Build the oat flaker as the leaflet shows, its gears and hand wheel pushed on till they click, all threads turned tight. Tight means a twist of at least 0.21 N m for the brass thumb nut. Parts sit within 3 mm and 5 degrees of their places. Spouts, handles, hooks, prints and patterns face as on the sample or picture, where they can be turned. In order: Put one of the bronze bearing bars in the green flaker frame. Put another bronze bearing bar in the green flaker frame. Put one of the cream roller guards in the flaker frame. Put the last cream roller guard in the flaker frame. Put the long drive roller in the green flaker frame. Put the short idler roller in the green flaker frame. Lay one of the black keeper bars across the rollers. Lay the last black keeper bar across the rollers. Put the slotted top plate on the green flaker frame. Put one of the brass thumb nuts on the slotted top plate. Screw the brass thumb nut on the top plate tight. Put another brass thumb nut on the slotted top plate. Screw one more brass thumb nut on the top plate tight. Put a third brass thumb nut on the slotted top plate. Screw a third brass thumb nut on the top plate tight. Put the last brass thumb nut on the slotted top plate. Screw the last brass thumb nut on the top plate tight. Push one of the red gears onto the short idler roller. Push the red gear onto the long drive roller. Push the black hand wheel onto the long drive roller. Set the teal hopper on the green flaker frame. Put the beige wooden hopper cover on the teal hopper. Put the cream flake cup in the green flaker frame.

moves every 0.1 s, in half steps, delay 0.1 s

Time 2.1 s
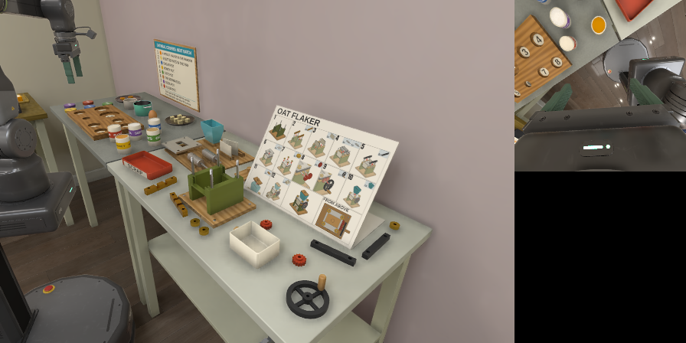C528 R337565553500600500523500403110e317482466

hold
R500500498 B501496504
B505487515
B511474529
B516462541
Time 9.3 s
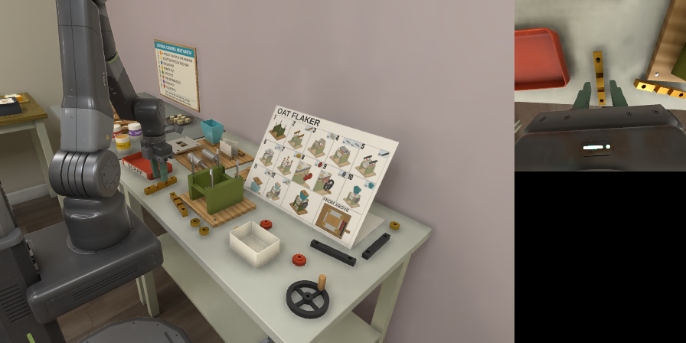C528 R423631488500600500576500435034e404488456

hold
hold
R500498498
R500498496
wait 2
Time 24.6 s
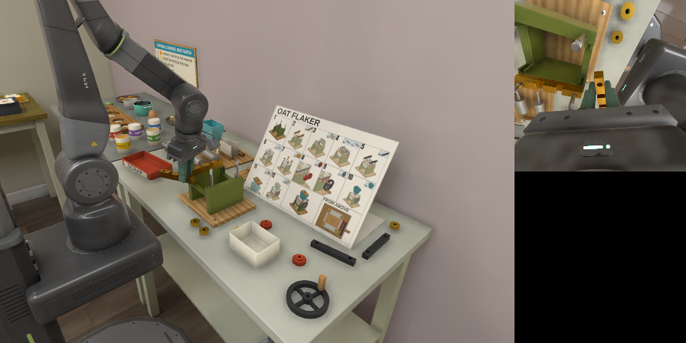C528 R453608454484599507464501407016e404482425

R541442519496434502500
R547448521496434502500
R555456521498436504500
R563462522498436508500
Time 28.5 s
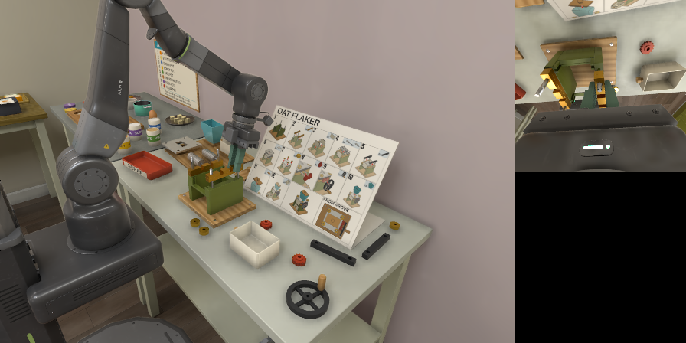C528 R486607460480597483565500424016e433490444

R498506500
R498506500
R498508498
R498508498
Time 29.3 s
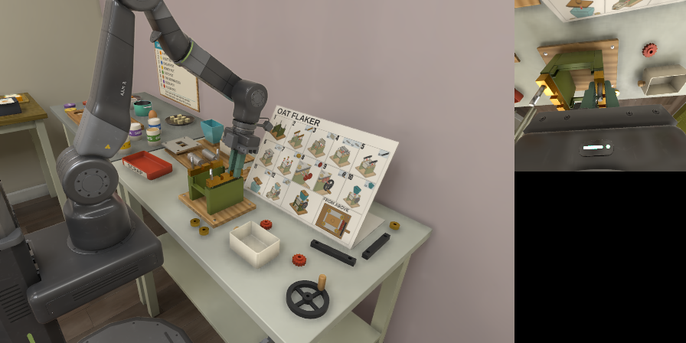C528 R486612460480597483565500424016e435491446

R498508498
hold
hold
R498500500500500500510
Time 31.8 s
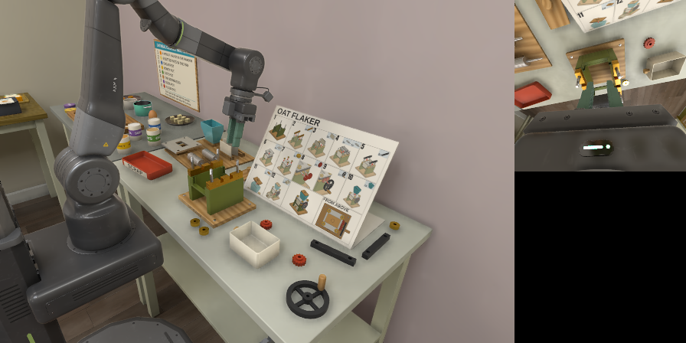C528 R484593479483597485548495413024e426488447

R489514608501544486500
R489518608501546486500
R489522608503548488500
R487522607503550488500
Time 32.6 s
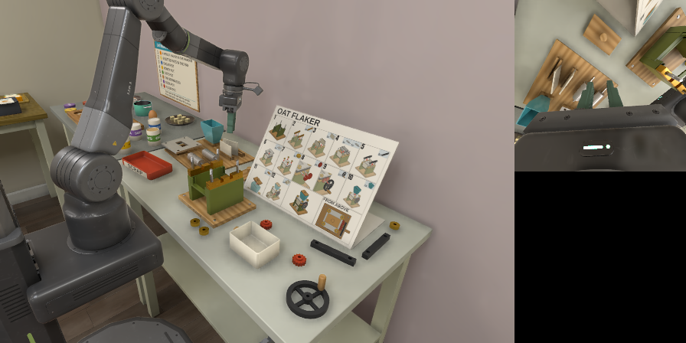C528 R479602527494600494478493403024e429499472

R490536602504542492500
R490540598504536494500
R493546582506530494500
R494548564504522494500
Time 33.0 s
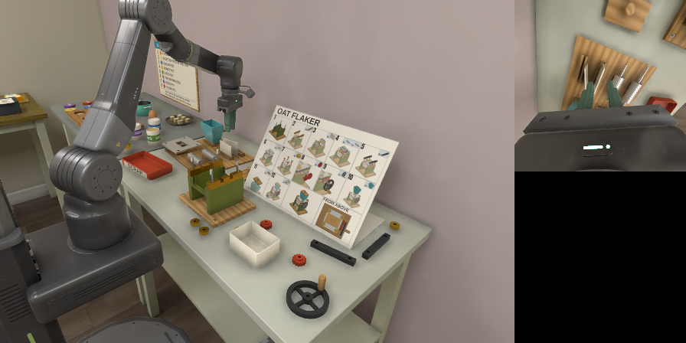C528 R477611549498600498450498413024e430508486

R496540534502512498500
R499530510502504500500
R502514498
hold
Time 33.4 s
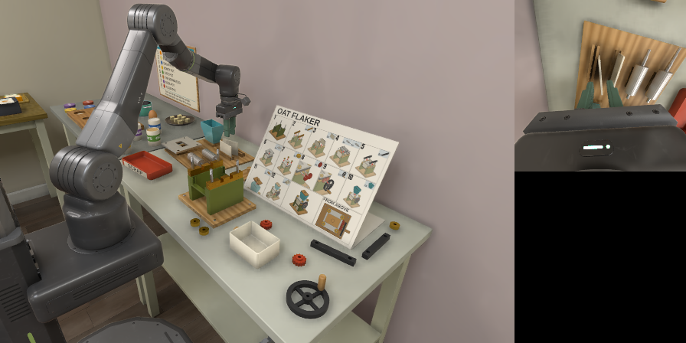C528 R477619556500600499443499418024e431513491

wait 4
R500498496
hold
hold
hold
R498508496
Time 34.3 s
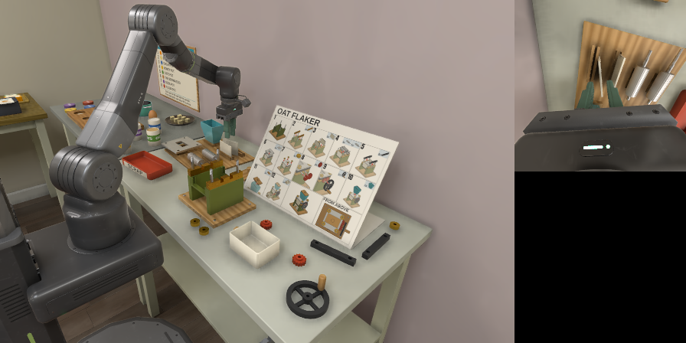C528 R477619556500600500443499418024e431513491

R498520494502502498500
R500528494
R500530494500502500500
R500526496
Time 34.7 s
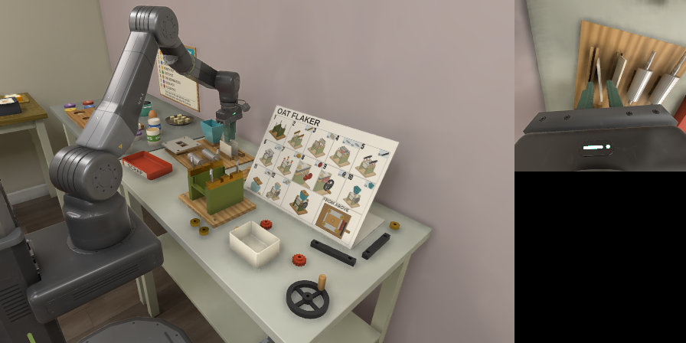C528 R477625555500600500442500418024e431515492

R500518498
R500508498
hold
R500498498500500500476
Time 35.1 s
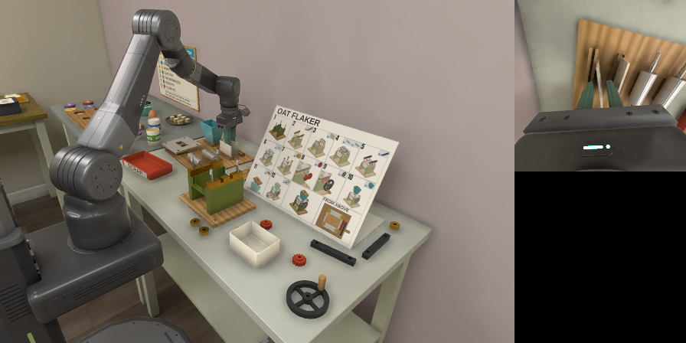C528 R477628555500600500442500418024e432516493

hold
hold
hold
hold
hold
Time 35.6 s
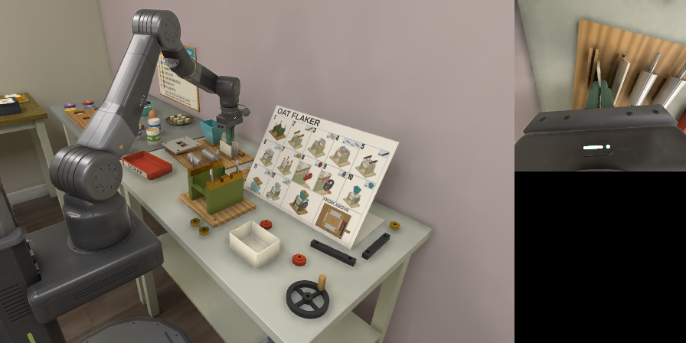C528 R477628555500600500442500418003e432516493

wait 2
R498486496
R500474496
R504460492
R511452487
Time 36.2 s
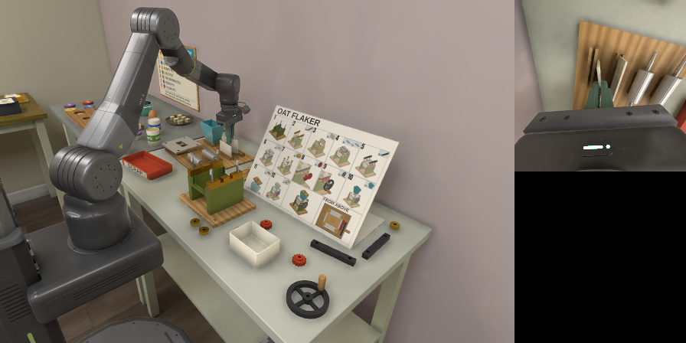C528 R477623555500600500442500418003e431514491

R526444466500502500500
R540442440500504500500
R539444420500508500500
R530448410500508500500
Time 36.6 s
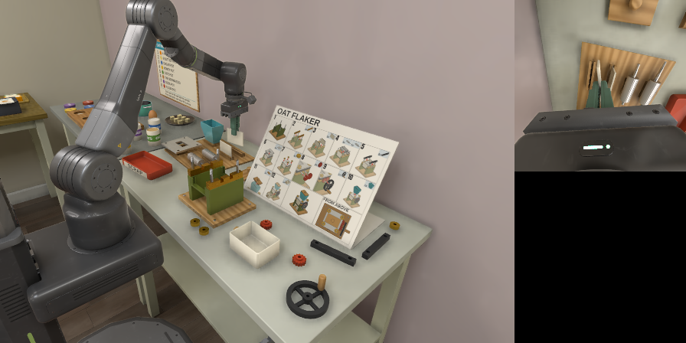C528 R484611543500600500439500421003e433506481

R518452405500508500500
R508456400500510500500
R500460400498512500500
R494460399498512500500
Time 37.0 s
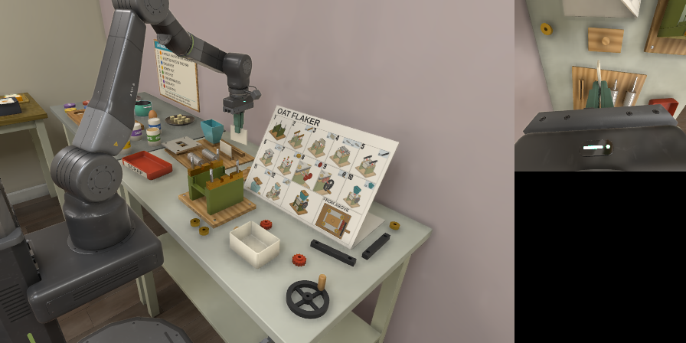C528 R487601522500600500433500425003e430496465

R490462397498510500500
R488464397500510500500
R488468397500510500500
R488470397498510500500
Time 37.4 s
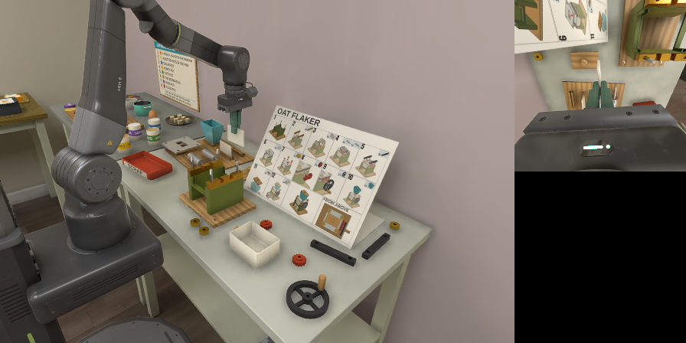C528 R485593499500600501428501431003e422488448

R486472397498508500500
R488476399498508500500
R491484413
R494496434
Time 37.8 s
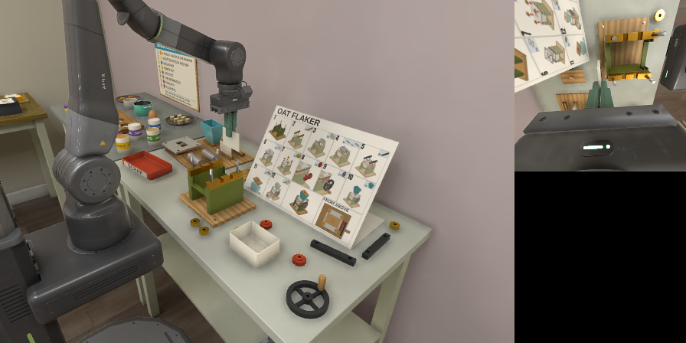C528 R482589478501600500424500435003e414484435

R498518462
R501534484
R500538496
R498530500
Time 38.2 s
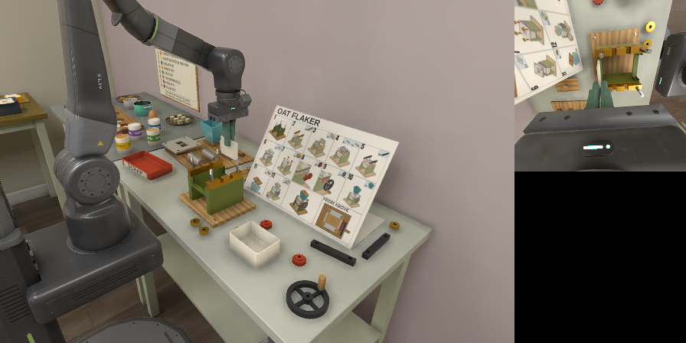C528 R482595473500600499424500435003e415484435

R498516500
hold
hold
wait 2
R498500502
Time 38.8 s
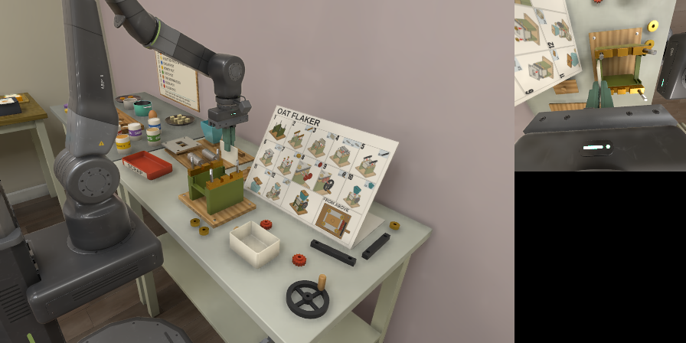C528 R482597473500600499424500435003e416484436

hold
hold
hold
R500500500
R500502502
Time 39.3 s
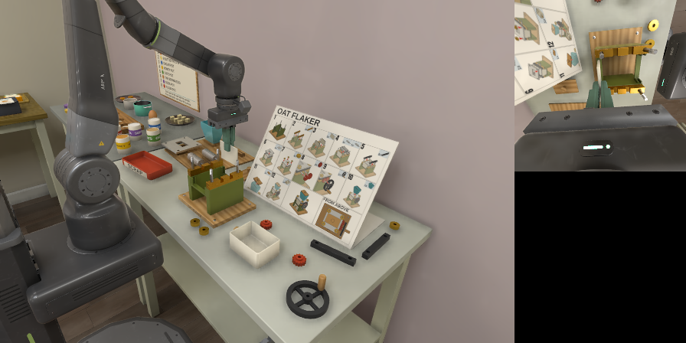C528 R482597473500600499424500435003e416484436

R500506502
R498508500
R498508498
R498508498
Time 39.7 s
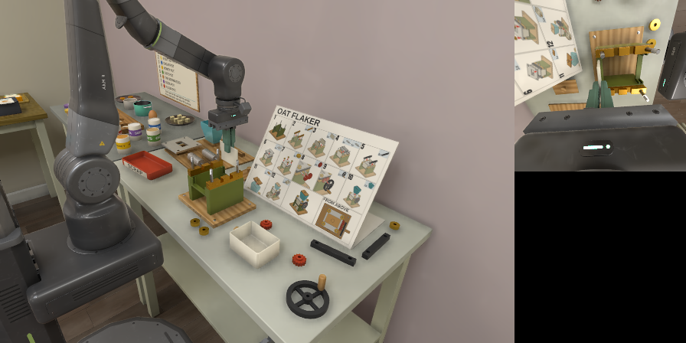C528 R482599473501600500424500435003e417484437

R500510500
R500510500
R498510500
R498510498
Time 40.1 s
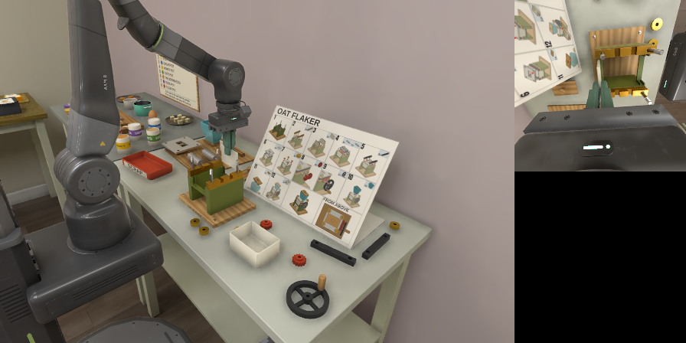C528 R482601473500600499424500435003e418485438

R498508498
R500508500
R500508500
R498510500
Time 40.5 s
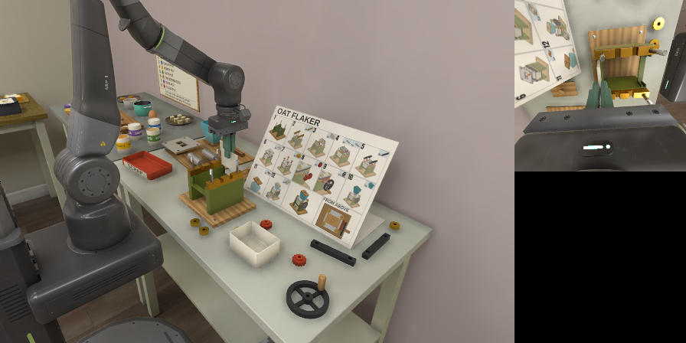C528 R482603473500600499424500435003e420485439

R498510498
R500510498
R500510500
R498508500
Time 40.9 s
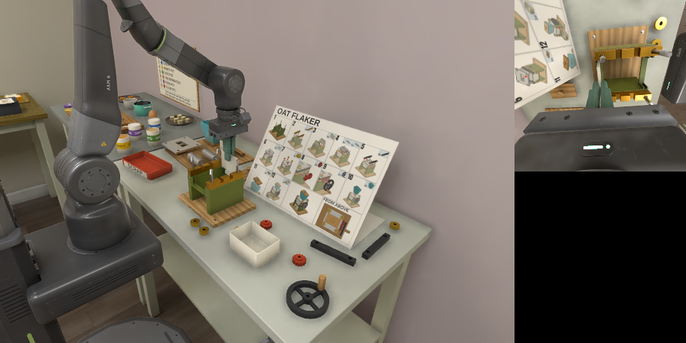C528 R482606473500600499424500435003e421486440

R498508500
R498508498
R500510498
R500510500
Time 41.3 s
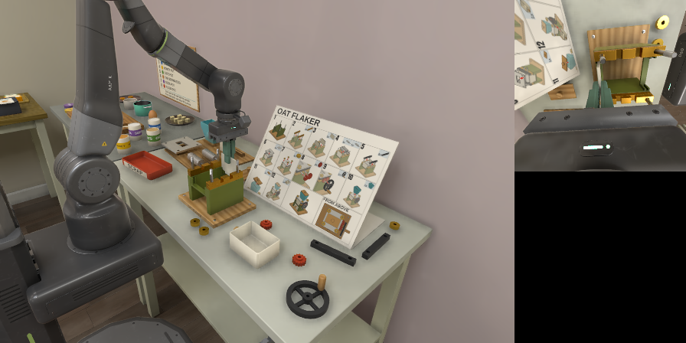C528 R482608473500600499424500435003e422486441

R498510500
R498508500
R500508500
R500510500
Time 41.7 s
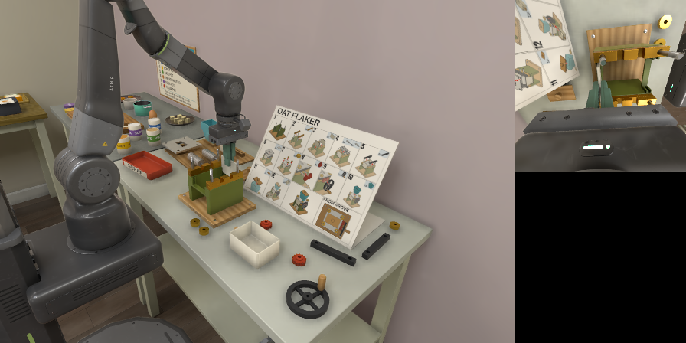C528 R482610473500600499424500435003e423487442

hold
R498502498
hold
hold
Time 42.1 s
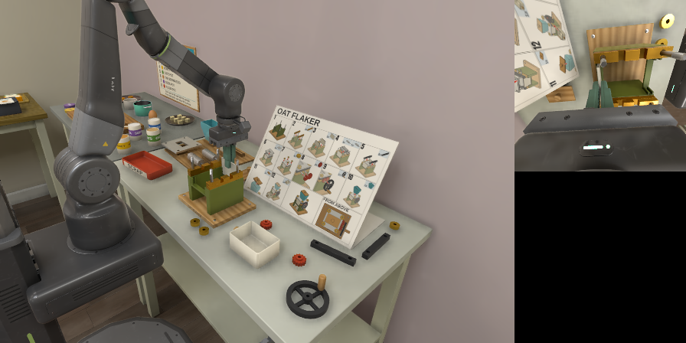C528 R482611473500600500424500435003e424487443

hold
R498500500500502500510
R498500500500502500509
R500498500500500500500
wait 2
